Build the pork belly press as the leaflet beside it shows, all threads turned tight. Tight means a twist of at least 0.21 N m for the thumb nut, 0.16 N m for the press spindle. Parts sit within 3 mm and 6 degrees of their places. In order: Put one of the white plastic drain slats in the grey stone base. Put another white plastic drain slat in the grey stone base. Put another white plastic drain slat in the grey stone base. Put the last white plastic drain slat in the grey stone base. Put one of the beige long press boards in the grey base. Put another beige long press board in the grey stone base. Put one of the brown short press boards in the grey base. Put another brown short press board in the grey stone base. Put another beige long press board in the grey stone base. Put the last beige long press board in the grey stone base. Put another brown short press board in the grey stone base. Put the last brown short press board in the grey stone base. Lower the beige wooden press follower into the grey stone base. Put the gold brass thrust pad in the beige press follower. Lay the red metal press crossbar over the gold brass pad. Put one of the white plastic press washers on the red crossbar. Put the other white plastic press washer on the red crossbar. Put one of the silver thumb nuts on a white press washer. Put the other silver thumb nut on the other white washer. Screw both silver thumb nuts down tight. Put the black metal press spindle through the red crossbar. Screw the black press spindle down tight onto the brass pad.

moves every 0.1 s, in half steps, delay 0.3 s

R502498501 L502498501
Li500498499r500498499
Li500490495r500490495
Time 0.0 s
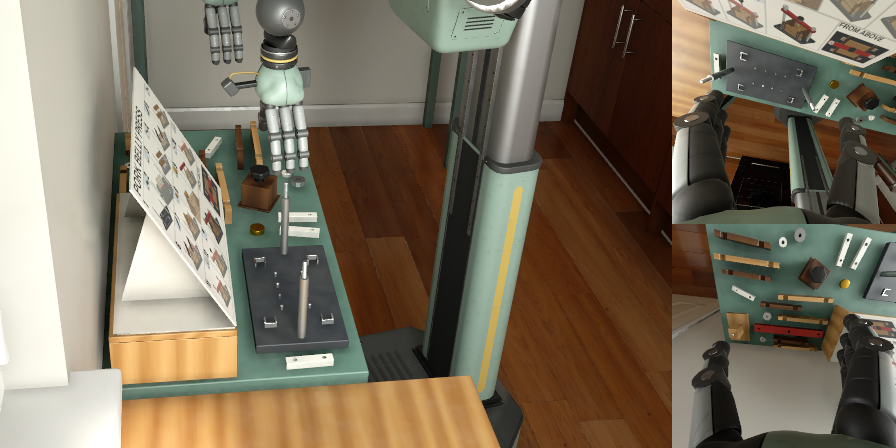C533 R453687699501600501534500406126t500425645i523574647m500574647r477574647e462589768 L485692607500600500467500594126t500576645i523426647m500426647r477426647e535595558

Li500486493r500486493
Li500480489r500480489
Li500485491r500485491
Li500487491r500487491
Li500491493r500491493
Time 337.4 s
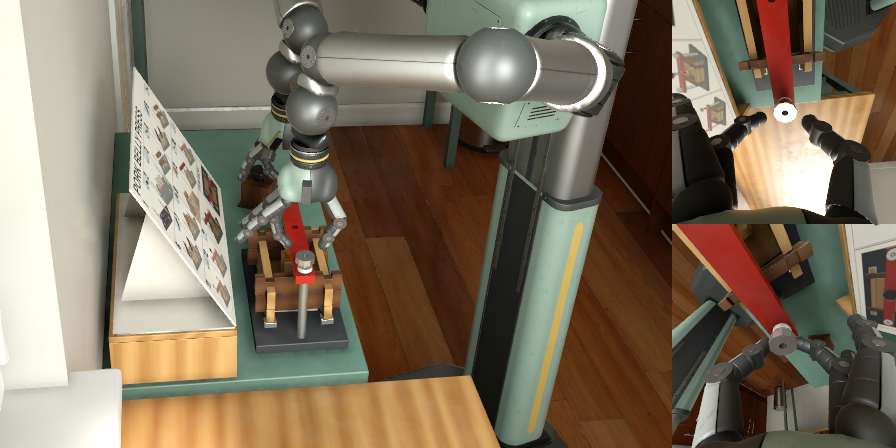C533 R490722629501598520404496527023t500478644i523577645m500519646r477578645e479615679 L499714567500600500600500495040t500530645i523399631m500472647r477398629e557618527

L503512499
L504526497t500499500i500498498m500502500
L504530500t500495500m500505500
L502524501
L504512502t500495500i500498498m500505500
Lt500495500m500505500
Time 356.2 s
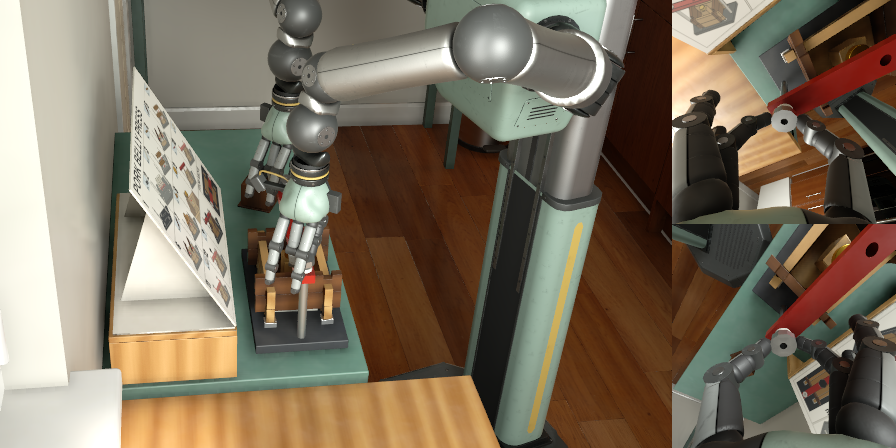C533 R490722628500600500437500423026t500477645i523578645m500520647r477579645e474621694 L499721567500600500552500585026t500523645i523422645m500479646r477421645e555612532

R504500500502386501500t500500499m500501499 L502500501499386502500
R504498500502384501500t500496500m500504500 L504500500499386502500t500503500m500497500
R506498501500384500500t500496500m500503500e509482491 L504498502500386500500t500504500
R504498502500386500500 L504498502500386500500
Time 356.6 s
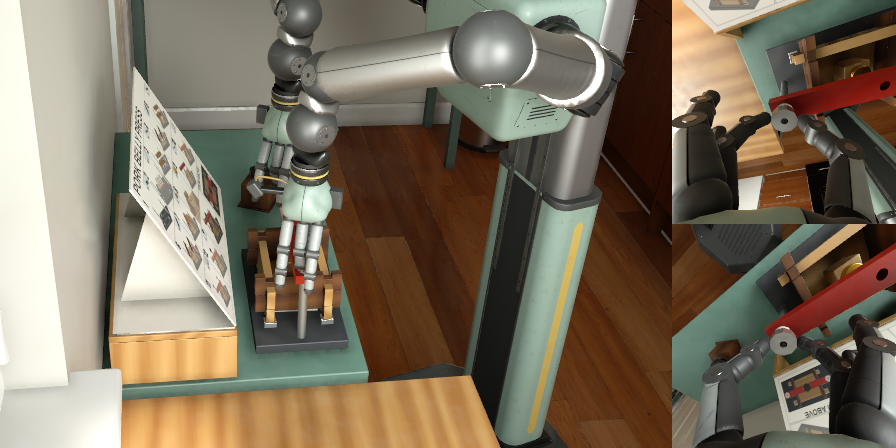C533 R490722628500600500486500401030t500475645i523578645m500522647r477579645e475618693 L499720567500600500500500600029t500525645i523422645m500477646r477421645e555616529

R503500504500386500500t500499500i500510495m500502500r500510495e510480494 L503498504500384500500t500502500i500493497r500493496
R501498503500386500500i500517491r500514492 L503500504500386500500i500486492m500499500r500486492
R501498503499386502500i500516490r500513492 L504498502499386502500i500486492m500499500r500483489e498516495
R503498504499386502500i500513491r500509493 L503498504499386502500i500487491r500487491
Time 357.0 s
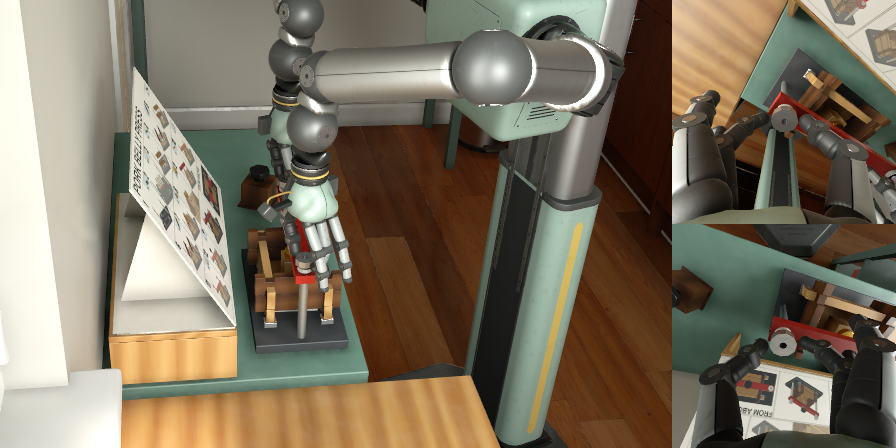C533 R490722628500600500567500426036t500472645i523579645m500525646r477579645e477613692 L500721566500600500423500564035t500528645i523422645m500475646r477421645e556621527

R504498502500386500500i500508493r500509493e511478488 L503498504500386500500i500489492m500499500r500489492e495498504
R501498503502384501500i500508493r500509492 L501500503500386500500i500491493r500492494
R501498503499386502500i500504497r500507494 L501498503499386502500e498504499
R502500501499386502500i500504496 L501500503502386501500i500496497r500498498e498496504
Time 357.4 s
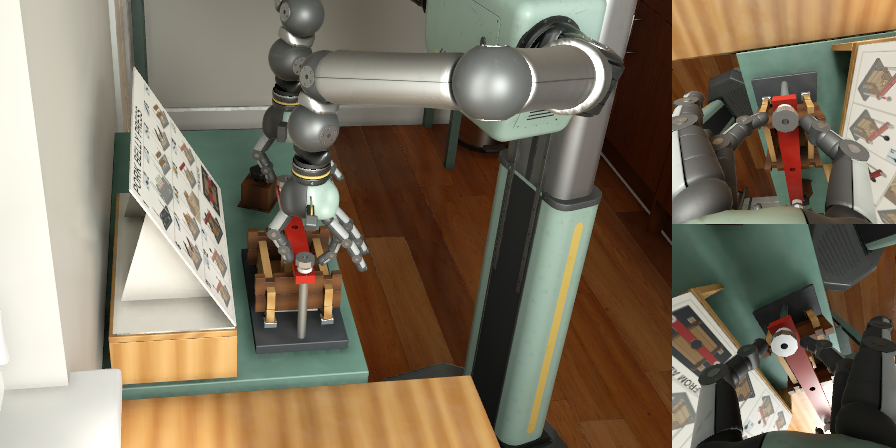C533 R490722628500600500600500503037t500472645i523596635m500526647r477594636e479609690 L500721567500600500401500483036t500529645i523407636m500474646r477404635e556623526

R501500503502388501500i500504496 L501498503502388501500i500497498e497494505
R501498503502386501500i500503498r500501499 L501496503500386500500
R502498501500386500500e500498500 L501498503500386500500r500498498e495502502
R501498503500386500500 L500500500500386500500r500497497e495496504
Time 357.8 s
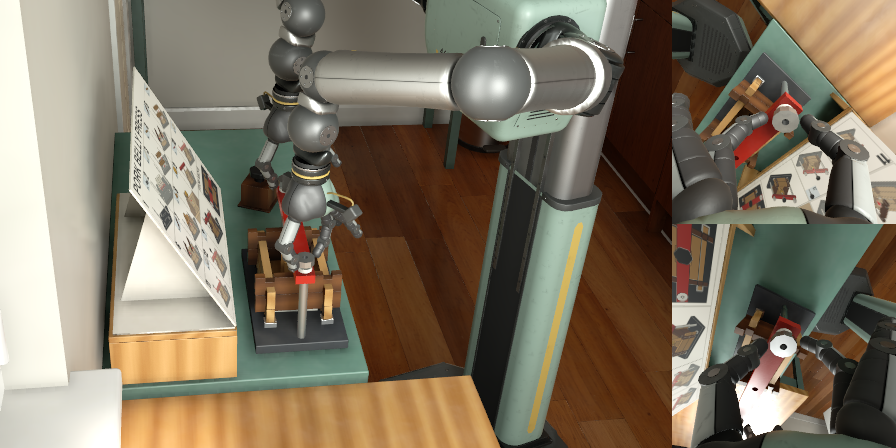C533 R490722628500600500562500578037t500472645i523600631m500527647r477601630e482604688 L499721567500600500449500414037t500529645i523399630m500474646r477398630e556622526

R499498502500386500500 L500498500500386500500
R502498501500386500500e496506503 L501498503500386500500e496510498
R502498501499386502500 L502498501499384502500e497494505
R499500502499386502500e497506501 L500498500499386502500
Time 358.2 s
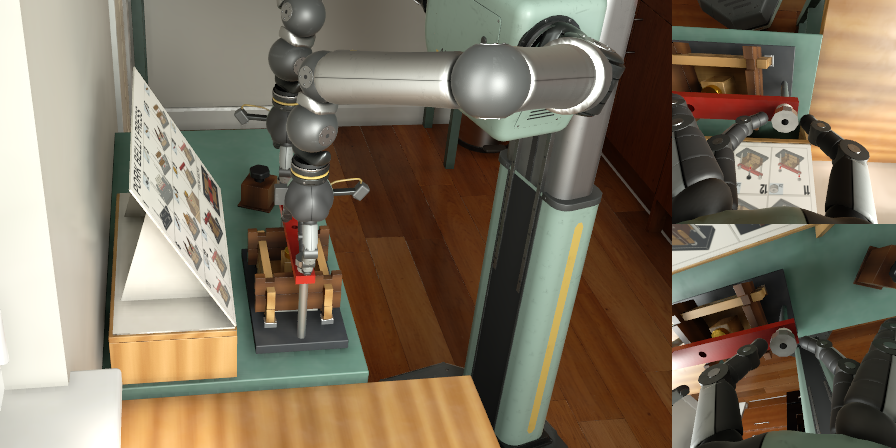C533 R490722628500600500482500598037t500472645i523602630m500527647r477602629e484602687 L499721567500600500532500405037t500529645i523397629m500474646r477400631e555623526

R502498501500384500500e496506500 L502498501500386500500e496508498
R503498499500386500500t500503500m500497500 L502498501500386500500t500497500m500503500r500498498e499504497
R500498500500386500500t500504500m500495500 L502498501500386500500t500495500m500505500
R502498501502414501500 L502498501499412502500
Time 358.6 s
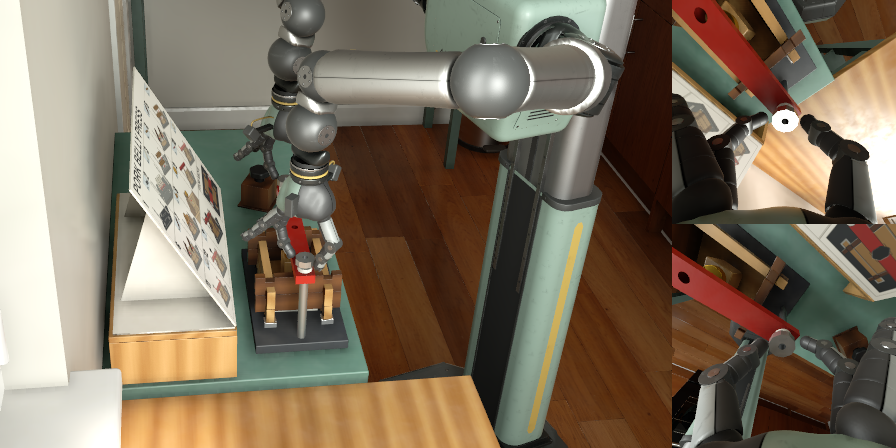C533 R490722628500600500413500549037t500472645i523601630m500527647r477602629e483604688 L499721567500600500593500463037t500529645i523397629m500474646r477400631e555624526

R502500501499458502500t500504500m500495500 L503498499499458502500t500495500m500505500r500497497
Rt500501500m500497499 Lt500498500m500501500
R501498503500500500500t500504499i500499501m500493498r500499502 L501498503500500500500t500497499i500501501m500505498r500497498
Rt500507498i500496503m500489496r500496503 Lt500494498i500504503m500510497r500500499
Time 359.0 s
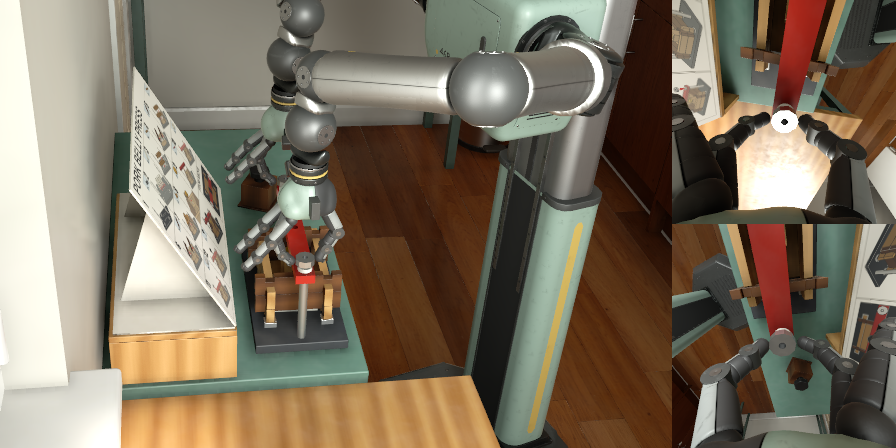C533 R490722628500600500402500480030t500474645i523601630m500522647r477602629e485601686 L499721567500600500594500533029t500525645i523397629m500478646r477401632e555626525

Rt500508498i500493506m500488496r500494505 Lt500491497i500507506m500514495r500504503
R501498503500526500500t500510497i500493505m500487496r500494505 L501498503500526500500i500506505r500506505e497492505
R503498504500572500500i500494505r500494505 L501498503500572500500t500490497i500506505m500513496r500506505
R503498504498604499500t500510497i500493505r500493505 L502500505500604500500i500506505r500506505
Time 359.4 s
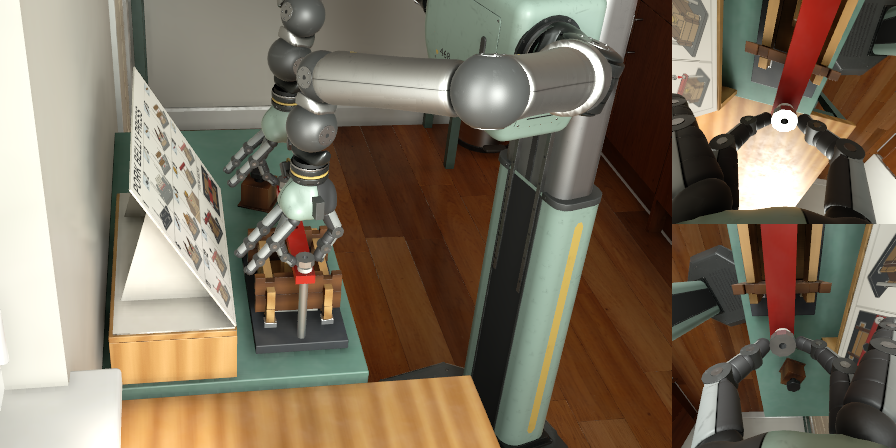C533 R490722628500600500402500479026t500475645i523599633m500519646r477600631e485601686 L499721567500600500594500534026t500524645i523400631m500480646r477401632e555626525

R501500503498614499500i500493504r500493505 L502498505500614500500i500507505r500507505e495484509
R501500503500614500500i500495503r500493504 L502498505500614500500r500506504
R501498503500616500500i500496502r500493504e487518507 L503498504500616500500r500503502e495478513
R501498503498614499500i500495503r500493504 L503498504500614500500i500503502r500502501
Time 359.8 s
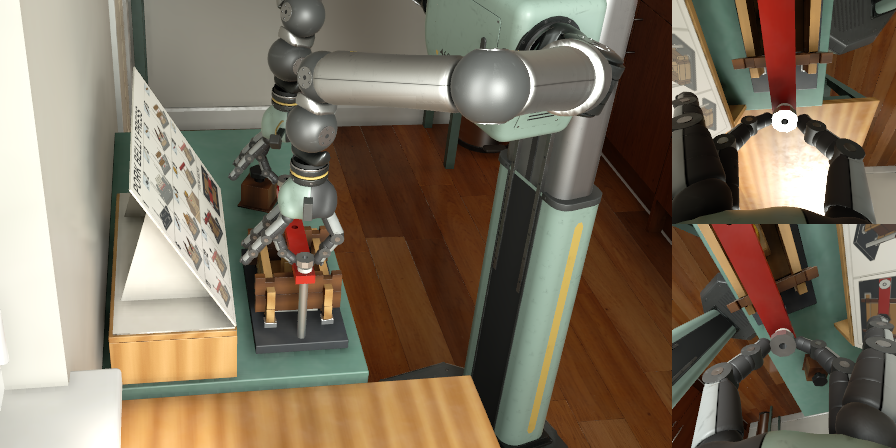C533 R490722628500600500406500535025t500476644i523591639m500519646r477592637e482605689 L499721567500600500598500478025t500523644i523407637m500480646r477407637e555622526

R503498504498616499500i500495503r500493504 L503498504498616499500i500503502r500502501
R503498504500614500500i500495502r500493503e491520504 L503498504498614499500e495482513
R501500503500614500500r500494503 L503498504500614500500r500503502
R502498501500616500500 L503498504500616500500e498478512
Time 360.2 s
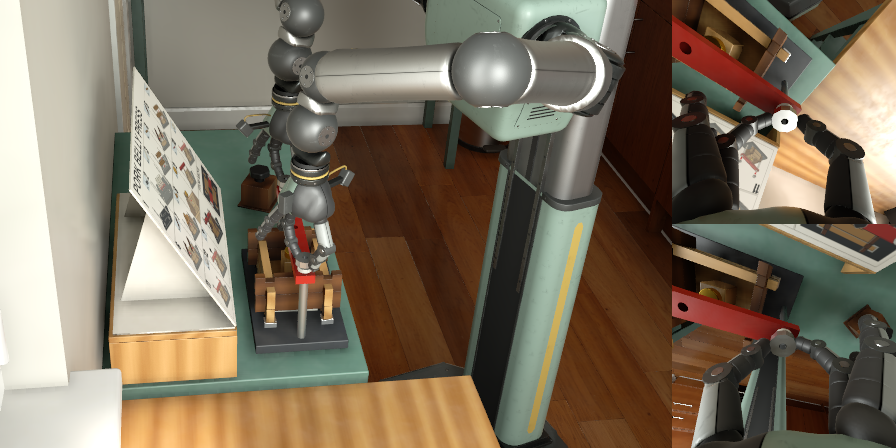C533 R490722628500600500466500594025t500476644i523585642m500519646r477585642e479610691 L499721567499600500546500411025t500523645i523412640m500480646r477412641e555618528

R502498501498616499500i500497501 L503498504498614499500
R501500503498614499500e491518504 L503498504498614499500e496502503
R501500503498614499500 L504498502500616500500
R502498501501614498500 L504498502501614498500r500499499e498504499
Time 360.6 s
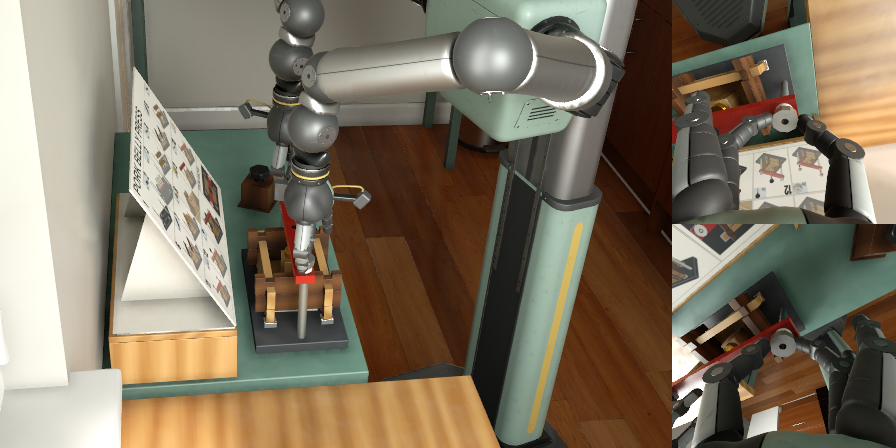C533 R490722628500600500550500586025t500476644i523580644m500520646r477578645e477614692 L499721567500600500462500407025t500523645i523413642m500480646r477415642e555613531

R502498501501614498500 L502498501498614499500
R501500503500616500500e493520501 L502500501500616500500e496500503
R501500503500616500500 L502498501500616500500r500502501e497510496
R502498501500616500500 L502498501500614500500
